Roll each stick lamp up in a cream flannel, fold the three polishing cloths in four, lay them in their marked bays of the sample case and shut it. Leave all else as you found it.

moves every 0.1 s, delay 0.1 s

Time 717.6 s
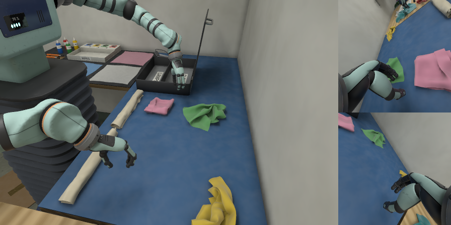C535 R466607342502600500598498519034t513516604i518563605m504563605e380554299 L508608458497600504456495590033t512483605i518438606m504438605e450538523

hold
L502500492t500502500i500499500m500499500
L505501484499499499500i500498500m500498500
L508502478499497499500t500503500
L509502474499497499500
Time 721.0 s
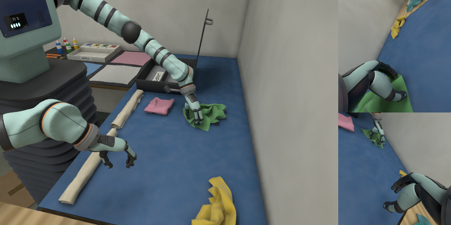C535 R466607342502600500598498519034t513516604i518563605m504563605e380554299 L524629419501600498444502583041t513487605i518434606m503433605e458554478

Lt500498500m500501500
Lt500494499i500505499m500503499
Lt500499500i500501500m500501500
Lt500495500i500504500m500502500
Lt500500501i500501500m500502500
Lt500499500m500501500
Lt500495499i500504500m500503500
Lt500497500m500504500
Lm500505500
Lt500501500i500501500m499500500
Lt500496499i500503499m500501500
Lt500498500i500502500m500502500
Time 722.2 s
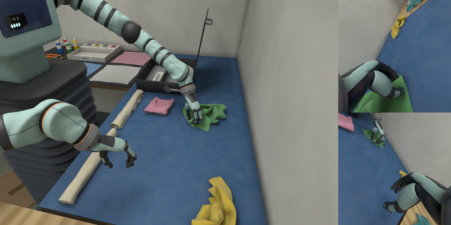C535 R466607342502600500598498519034t513516604i518563605m504563605e380554299 L524629419501600498444502583026t513480605i518442605m503440605e458554478

Lt500497500i500503500m500505500
Lm500505500
Lt500498500m500501500
Lt500493498i500504499m500501499
Lt500499500i500501500m500501500
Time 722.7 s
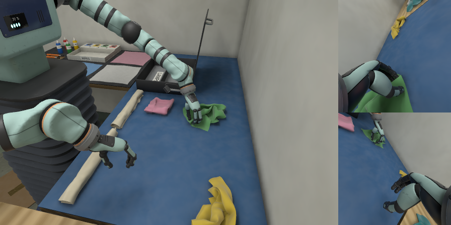C535 R466607342502600500598498519034t513516604i518563605m504563605e380554299 L524629419501600498444502583019t513476604i518445605m503444605e458554478

Lt500497499i500503499m500502499
Lt500496499i500503499m500503500
Lt500495499
hold
Li500502500m500502500
Lt500498500
Li500502500
Lt500498500i500502500m500502500
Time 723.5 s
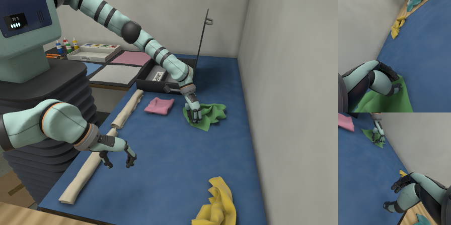C535 R466607342502600500598498519034t513516604i518563605m504563605e380554299 L524629419501600498444502583006t513468603i518451604m503448605e458554478

Lt499503502i500498502m500501501
Lt499500502i500501502m500504501
Li500502501m500504500
Lt500496500i500506500m500505500
Lt500494500i500507500m500506500
Lt500494500i500506499
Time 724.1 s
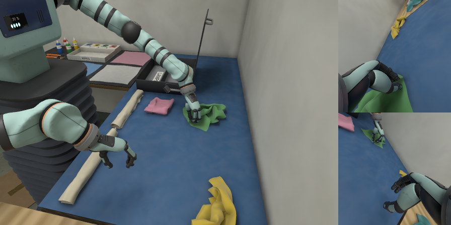C535 R466607342502600500598498519034t513516604i518563605m504563605e380554299 L524629419501600498444502583002t513468605i518454606m503453605e458554478

Lt500494500i500508498m500506500
Lt500493499m500507499
Lt500493498i499505498m500503498
Lt501486496i498509497m501506497
Lt501483495i498511496m501507497
hold
Lt501483495
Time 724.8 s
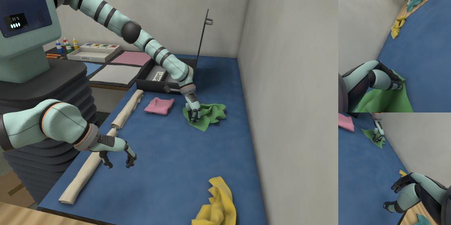C535 R466607342502600500598498519034t513516604i518563605m504563605e380554299 L524628419501600498444502583000t513468606i519457606m503457607e458554478

hold
Lt501481494i497511495m501507496
Lt502478493i497513495m501508496
Lt502477492i497514494
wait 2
Li496513494m501508495
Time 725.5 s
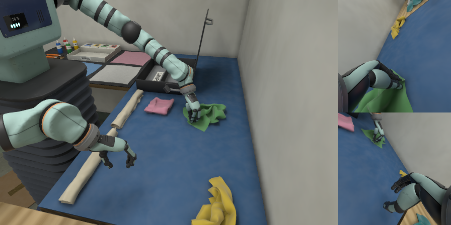C535 R466607342502600500598498519034t513516604i518563605m504563605e380554299 L524628419501600498444502583000t513468606i521458606m503457607e458554478

hold
hold
hold
hold
L498498498
L497498496
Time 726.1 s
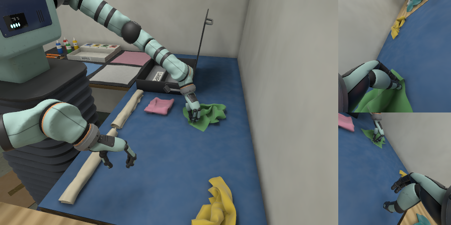C535 R466607342502600500598498519034t513516604i518563605m504563605e380554299 L524628419501600498444502583000t511468606i514457605m504457606e458554478

L497497494500500499500
L496497493
L495497493
L495497492
L495498491
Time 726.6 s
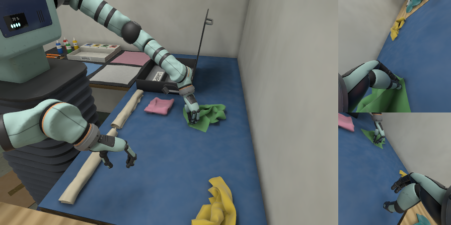C535 R466607342502600500598498519034t513516604i518563605m504563605e380554299 L522628415502600498444503583000t511468606i514457606m504457606e458554478

L495498491
L495498489500501500500
L494498488
L494498488500501500500
L493498487500502500500
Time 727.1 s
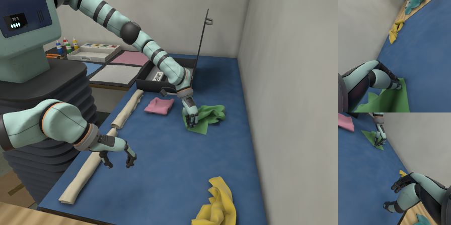C535 R466607342502600500598498519034t513516604i518563605m504563605e380554299 L520628409502600498445502584000t511468606i514457606m504457606e458554474

L493498487500502500500
L494498487
L494498487500502500500
L494498489
L494498490500502500500
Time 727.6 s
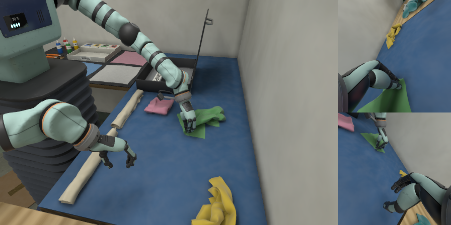C535 R466607342502600500598498519034t513516604i518563605m504563605e380554299 L518628402502600498448502585000t511468606i514457606m504457606e458554468

L495498491
L496498492499501500500
L496498494
L497498497
hold
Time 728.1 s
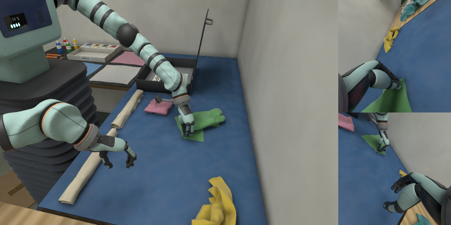C535 R466607342502600500598498519034t513516604i518563605m504563605e380554299 L516628396501600498450503587000t511468606i514457606m504457606e457554464

hold
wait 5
L496498498500501500500
L495498495500502500500
L494498492500503499500
L493497490500504499500
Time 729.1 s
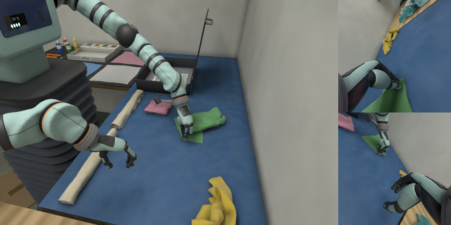C535 R466607342502600500598498519034t513516604i518563605m504563605e380554299 L514628394501600498452503588000t511468606i514457606m504457606e457554463

L492497490500504500500
L492498490500503500500
L492498491500504500500
L491498492500504500500
L490499493500504500500
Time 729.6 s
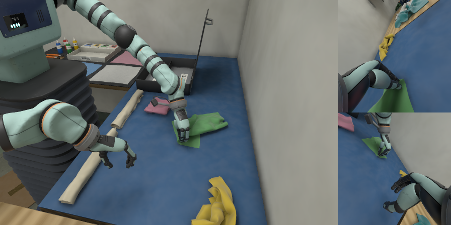C535 R466607342502600500598498519034t513516604i518563605m504563605e380554299 L511628388502600498459503591000t511468606i514457606m504457606e456554459

L490499494500505500500
L490498494500506500500e501498497
L489498495500506500500e501499499
L488498496500506500500e499501500
L487497496499506500500
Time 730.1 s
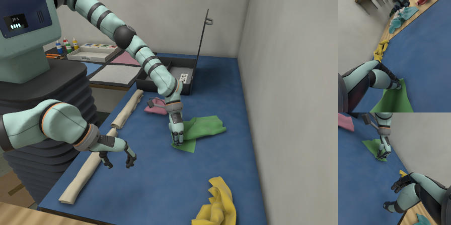C535 R466607342502600500598498519034t513516604i518563605m504563605e380554299 L506628384502600498468502595000t511468606i514457606m504457606e455554457

L487498498499506501500
L488498499500506501500
L488498500500506500500
L488498501500505500500
L488498502500506500500
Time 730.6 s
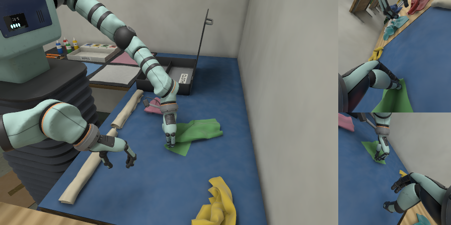C535 R466607342502600500598498519034t513516604i518563605m504563605e380554299 L499628382501600498479503598000t511468606i514457606m504457606e455555459

L487498502500506500500
L486498502500506500500
L486498502500507500500
L487498502500506500500
L488498502500505501500
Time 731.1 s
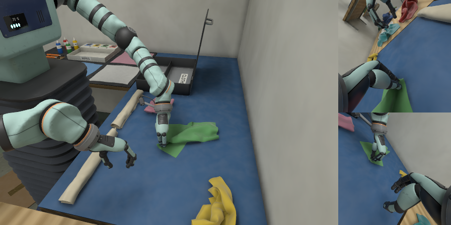C535 R466607342502600500598498519034t513516604i518563605m504563605e380554299 L493628383501600498491502600000t511468606i514457606m504457606e455557463

L488499502500505501500
L489499502499505500500
L491498502499504500500
L493498501500503500500
L496498501500502500500
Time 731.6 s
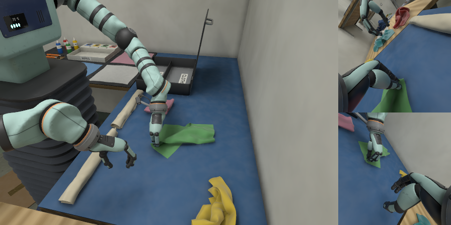C535 R466607342502600500598498519034t513516604i518563605m504563605e380554299 L487628383501600497499503600000t511468606i514457606m504457606e454558466

L498498501
hold
hold
L495498501500501500500
L491498501
L489499501500501500500
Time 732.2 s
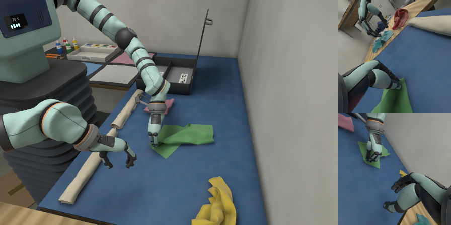C535 R466607342502600500598498519034t513516604i518563605m504563605e380554299 L486628383501600497501503600000t511468606i514457606m504457606e454558467

L488499501500502500500
L486499501500503501500
L485499501500503501500
L486498500500502500500
L488498500500502500500
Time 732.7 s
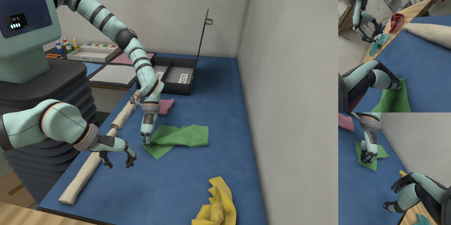C535 R466607342502600500598498519034t513516604i518563605m504563605e380554299 L479628383500600497505503600000t511468606i514457606m504457606e454560469

L490499501
L491499501500501500500
hold
L498498501
hold
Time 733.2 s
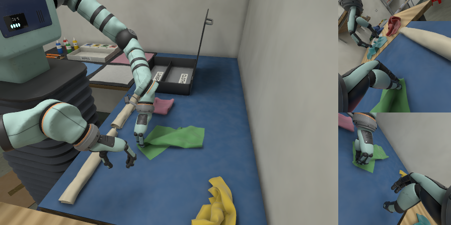C535 R466607342502600500598498519034t513516604i518563605m504563605e380554299 L475628383500600498507502600000t511468606i514457606m504457606e453560471

hold
R500499501500497500500t500501500i500499500
R501499500500494500500 Lt503482494i503511496m499506497
R502498500500493500500m500499500 L499498501t502494497i503503498m499499498
R502499501500491500500m500501500 Lt502496498i502501500m499500499
R502499501500490500500m500499500 Lt501502498i500494500m500495499
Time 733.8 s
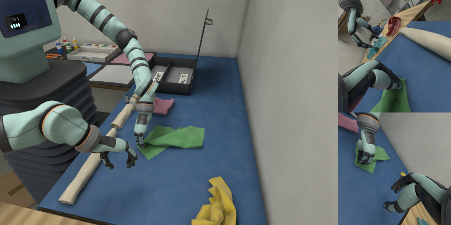C535 R467607342502600500597498526033t513517604i518562605m504563605e381552298 L475628383500600498507502600000t512468606i518457606m503456606e453560471

R502498500500490500500m500501500 L499498501t501498498i500497499m500498499
R502499500500489501500m500499500 Lt501504498i500492498m501492499
R502499501500488500500t500501500i500499500m500498500 L499496501t500502499i500497499m500498500
R503500502500488500500t500504500i500497500m500499500 L500491502t500507500i500493500m500493500
R503500503500487500500t500501500i500499500m500499500 L500486502i500496501m500496501e507492504
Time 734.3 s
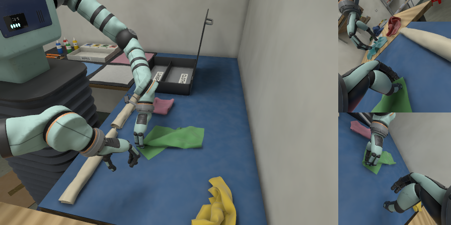C535 R469608342501600501589498546032t513517604i518562605m504562605e385547297 L475627383500600498507502600007t513469604i518450604m504450605e454560471

R503500504500486500500t500503500i500498500m500499500 L500483503t500510501i500491501m500491500
R503500505500486500500t500499500i500501500 L500483505t500509501i500492501m500492501
R503501507500487500500 L501487507500499501500m500493500
R504501508500487500500 L502492509500497501500t500504500i500497500m500497500
R505502509500487500500 L505495513499494500500
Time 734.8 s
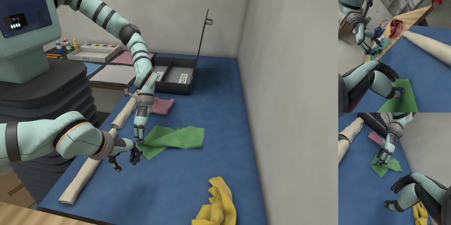C535 R471609343501600501574498567029t513519604i518560605m504561605e390546298 L475620384500600498506502600027t513480605i518441606m503441606e457556475

R506502510500487500500 L507495518499492500500
R506503512501487500500 L508495521500490500500
R506503513501487500500 L509496522500489500500
R506503513500487499500 L510497522499488500500
R506503514500488499500 L510497522499488500500
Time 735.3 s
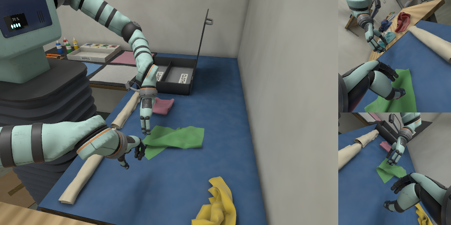C535 R474611349501600503555498583030t513518604i518561605m504561605e398548302 L480618394500600497490503599030t513482604i518440605m503440605e457556485

R506503514500489500500 L509497521500488500500
R505504514500489500500 L509498519500488500500
R505504515500490500500 L508498515500490500500
R505504515500491499500 L506498511500492500500
R505504515500491499500 L505500508500494500500
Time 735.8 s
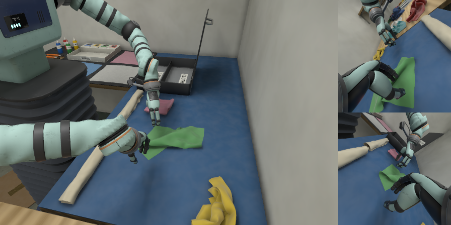C535 R478614357500600503536497593030t513518604i518561605m504561605e406552310 L485617404501600496468504595030t513482604i518440605m503440605e454557495

R505505515500492500500 L504501505500496500500
R505506516500492500500 L504503504500496500500
R504506517499492500500 L503504504499496499500
R504506517499493500500 L503505503499496499500
R504507517500494499500 L503506503500497500500
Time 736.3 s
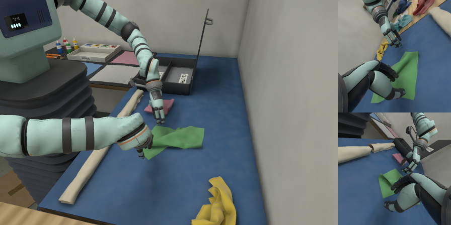C535 R481618365500600503520497598030t513518604i518561605m504561605e413554319 L488619407501600496459504591030t513482604i518440605m503440605e452558497

R504506516500494499500 L502506503500497500500
R504505515500495500500 L502505502
R503505512500496500500 L502504501500498499500
R502503509499496500500 L501502501500498499500
R501500506 L500500501
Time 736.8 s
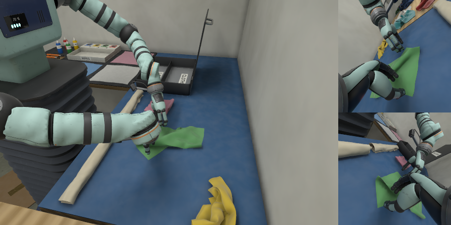C535 R484622373500600504509496600030t513518604i518561605m504561605e419556328 L490623408502600496455505589030t513482604i518440605m503440605e451560496

R499499502
hold
hold
hold
L499499500
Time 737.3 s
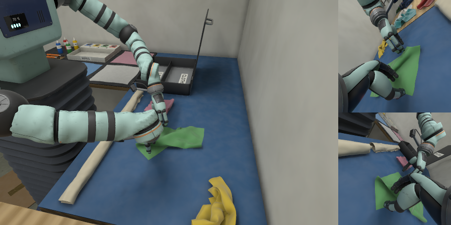C535 R484623375500600503507497600030t513518604i518561605m504561605e420556330 L490623409502600496454505589030t513482604i518440605m503440605e450561496

hold
L499499499
L499499499
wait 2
R499501500 L498501500
R498503499 L498503500m500499500
R497505499501500499500 L498504499500501500500
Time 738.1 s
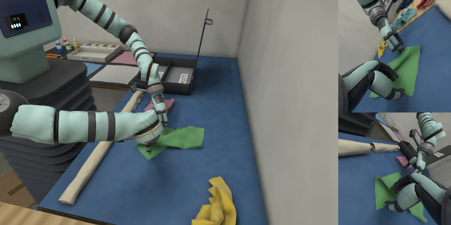C535 R484623375500600503507497600030t513518604i518561605m504561605e420556330 L490624408502600496454505589030t513482604i518440605m503440605e450561495

R497506499 L497505499
R497507498 L497506499500501500500
R497506498m500501500 L497506500500501500500i500499500
R498505499 L497504500500501500500
R498503500 L497503499
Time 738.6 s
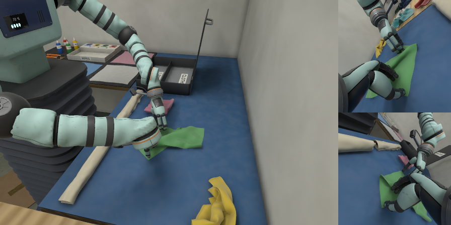C535 R483627374500600504507496600030t513518604i518561605m504561605e419558331 L489628408502600496455505589030t513482604i518439605m503439605e449562494

R498501500
L499499500
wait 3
R499499501 L499500500
R499500501
R499500500
